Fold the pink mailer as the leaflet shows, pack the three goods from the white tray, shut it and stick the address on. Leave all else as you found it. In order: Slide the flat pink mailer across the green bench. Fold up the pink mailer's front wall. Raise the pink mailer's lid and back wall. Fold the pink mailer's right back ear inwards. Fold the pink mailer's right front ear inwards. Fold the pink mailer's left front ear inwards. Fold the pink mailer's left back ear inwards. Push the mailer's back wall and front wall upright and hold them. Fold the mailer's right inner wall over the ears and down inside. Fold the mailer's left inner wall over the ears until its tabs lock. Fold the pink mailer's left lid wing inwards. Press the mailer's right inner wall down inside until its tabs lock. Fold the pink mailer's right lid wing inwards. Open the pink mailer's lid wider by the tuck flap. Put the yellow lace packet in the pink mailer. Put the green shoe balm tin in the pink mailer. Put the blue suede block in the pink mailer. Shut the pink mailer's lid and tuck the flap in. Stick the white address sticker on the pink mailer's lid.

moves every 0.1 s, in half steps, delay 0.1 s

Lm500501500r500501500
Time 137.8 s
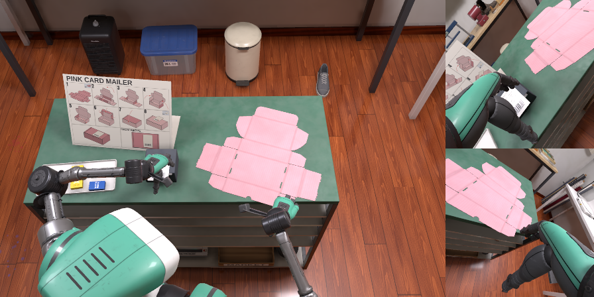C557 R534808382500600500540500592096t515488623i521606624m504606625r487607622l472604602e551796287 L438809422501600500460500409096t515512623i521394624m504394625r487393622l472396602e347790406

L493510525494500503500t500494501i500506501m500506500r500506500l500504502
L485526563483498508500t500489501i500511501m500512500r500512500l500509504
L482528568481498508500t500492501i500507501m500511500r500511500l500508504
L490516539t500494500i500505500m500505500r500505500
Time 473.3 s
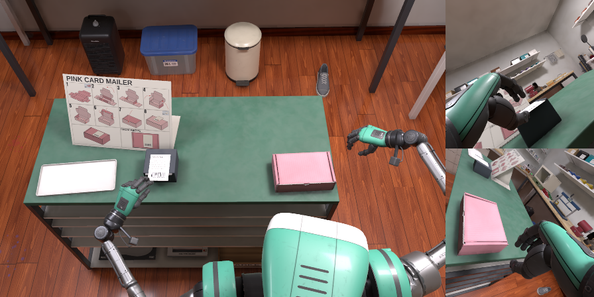C557 R610808447478597514419474553028t515526624i521568626m504568625r488568621l473570609e659768349 L422822418546544577477590462026t515474624i524433626m506433625r490460566l479461559e440823308

L508530515528500483500
L507518511517500490500
hold
L500498500500500500500
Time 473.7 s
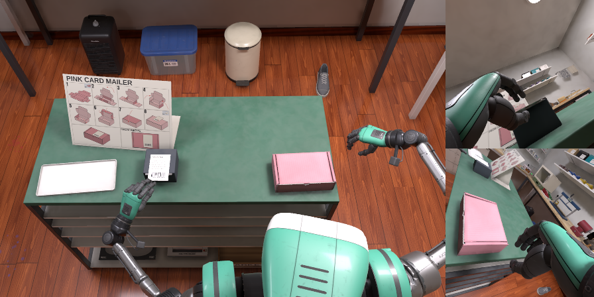C557 R610808447479597514419474553028t515526624i521568626m504568625r488568621l473570609e659768349 L423827421550524583488597479026t515474624i524433626m506433625r490460566l479461559e447827317

hold
hold
L506502515
L515504530
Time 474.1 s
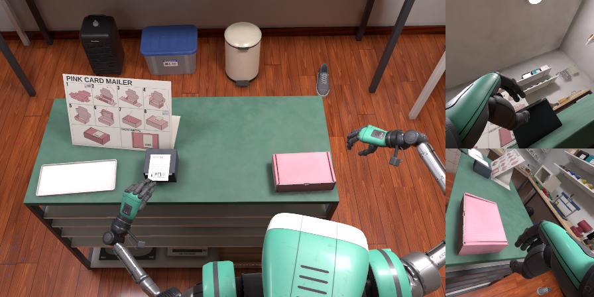C557 R610808447478597514419474553028t515526624i521568626m504568625r488568621l473570609e659768349 L423827421550524583488597479026t515474624i524433626m506433625r490460566l479461559e447827317

L518502534
L517500530
L515498526e498496514
L515500524
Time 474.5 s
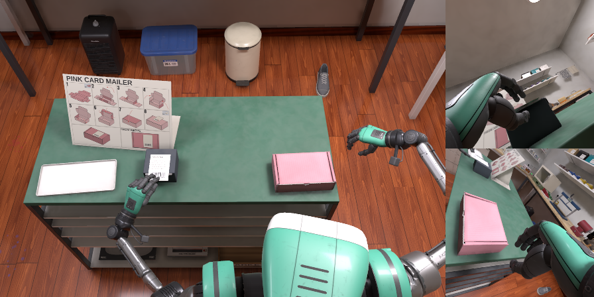C557 R610808447479597514419474553028t515526624i521568626m504568625r488568621l473570609e659768349 L427828427550524583488597479026t515474624i524433626m506433625r490460566l479461559e448826321

hold
L503500506
hold
Lt500494500i500505500m500504500
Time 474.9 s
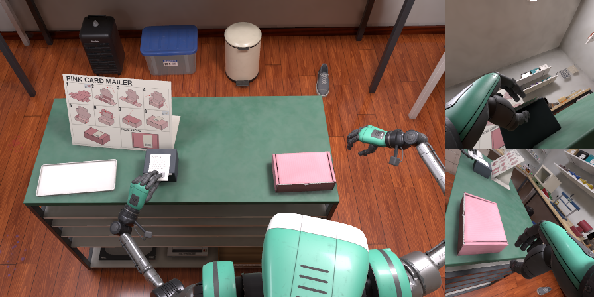C557 R610808447478597514419474553028t515526624i521568626m504568625r488568621l473570609e659768349 L429828431550524583488597479026t515474624i524433626m506433625r490460566l479461559e448826323

hold
Li500506500m500504500
Lt500495500i500506500m500504500
Lt500496500i500506500m500504500
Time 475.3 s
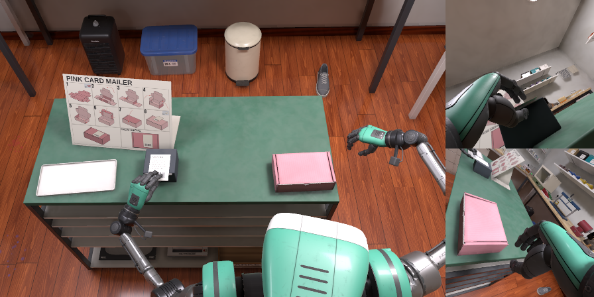C557 R610808447478597514419474553028t515526624i521568626m504568625r488568621l473570609e659768349 L429828431550524583488597479015t515468624i524438626m506437625r490460566l479461559e448826323

Lt500496500i500506500m500504500
Lt500495500i500506500m500505500
Lt500495500i500506500m500505500
Lt500495500m500505500
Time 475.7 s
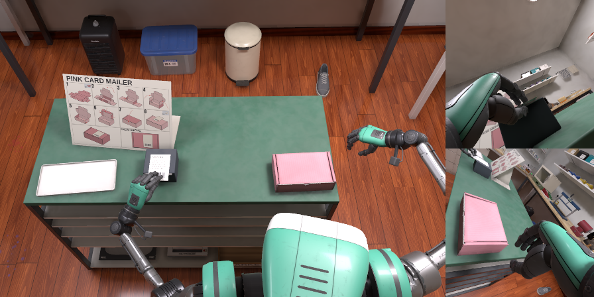C557 R610808447478597514419474553028t515526624i521568626m504568625r488568621l473570609e659768349 L429828430550524583488597479004t515463625i524445626m506442625r490460566l479461559e448826323

Lt500495500i500501499m500505500
Lm500505500
L500500500t500492497i498507498m500502499r500500499
Lt501484493i497511496m499506496r500500497l500500498
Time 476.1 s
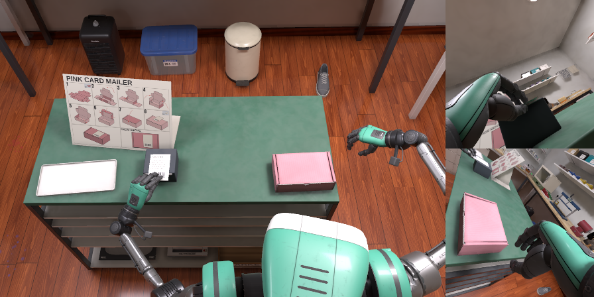C557 R610808447478597514419474553028t515526624i521568626m504568625r488568621l473570609e659768349 L428828430550524583488597479000t515460625i524446626m506446626r490460566l479461559e448826323

Lt502477490i496514495m499509494
Li497513495r500500497l501500497
Lr500500497
Li497513495r500500497l501499498
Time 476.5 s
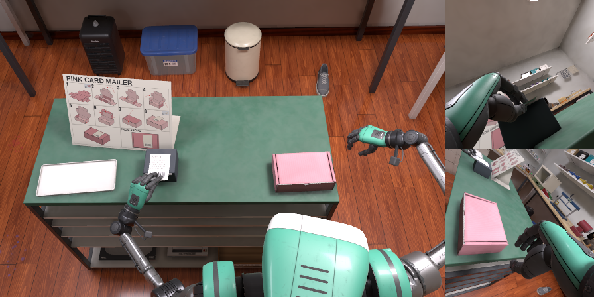C557 R610808447478597514419474553028t515526624i521568626m504568625r488568621l473570609e659768349 L429828430550524583488597479000t515459624i524448626m506447624r490460563l479461557e448826323

Lr500500497l500500498
L498502498r500500497l500500498
Ll500500498
Lr500499497l500499498
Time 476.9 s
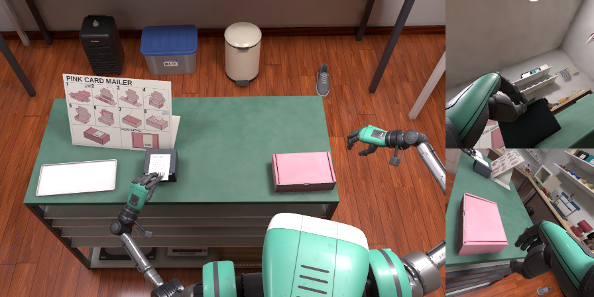C557 R610808447478597514419474553028t515526624i521568626m504568625r488568621l473570609e659768349 L429828430550524583488597479000t515458624i523448626m506447624r490460560l479461554e448826323

hold
hold
L496494498t502479491i498514494r500499499l500499499
L496486496
L496480496
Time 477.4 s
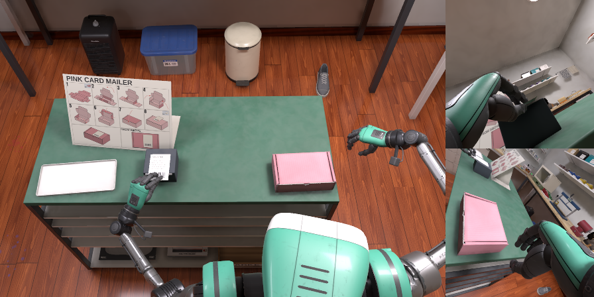C557 R610808447478597514419474553028t515526624i521568626m504568625r488568621l473570609e659768349 L428827430550524583488597479000t515459624i525448626m506448624r490459557l478459552e448826323

L497476492i495512495m500506497r499499499l500499499
L495464491
L493452489
L493444487i496510496m499508496r500498499
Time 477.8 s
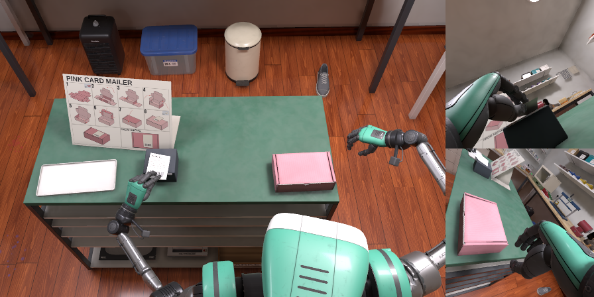C557 R610808447478597514419474553028t515526624i521568626m504568625r488568621l473570609e659768349 L427821429550524583488597479000t515458624i525450626m507447625r490458556l478458551e447826321

L493442487
L493442487
L495440489e484492482
L505440493500500498500e486494480
